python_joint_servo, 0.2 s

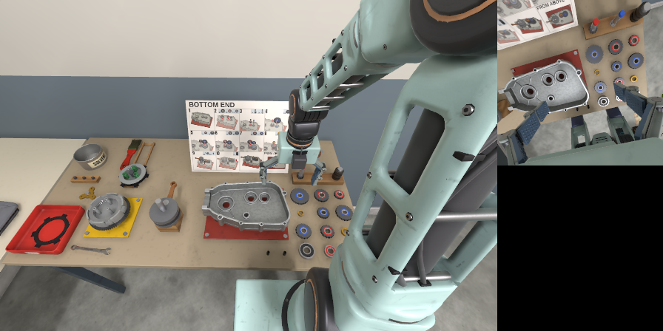R joints 6 12 10 130 -3 38 7, 378 22 209, 0 0 -100, 0 -100 0, 138. Torso joints 402. Base. Camera -4 137 753, 63 1 -77, 2 -100 0
arm.servo_j([0.097, 0.203, 0.173, 2.275, -0.055, 0.667, 0.114])
arm.gripper.move(0.138)
torso.move(0.402)
base.move(0.000, 0.000, 0.000)

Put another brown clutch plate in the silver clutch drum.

arm.servo_j([0.188, 0.252, 0.130, 2.234, -0.054, 0.658, -0.020])
